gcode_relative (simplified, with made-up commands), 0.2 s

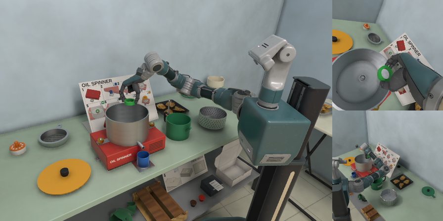R 580 -267 1025, 3 8 -100, 90 -43 0, 47, tips 15 16 124, 24 78 125, 6 78 125, -10 43 56, -22 42 51. Base. Camera 517 715 1488, -10 -88 -46, -99 9 6

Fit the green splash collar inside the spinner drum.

G91 G1 X14.5 Y20.6 Z-30.8 A-0.1 B0.0 C5.6 S32.1
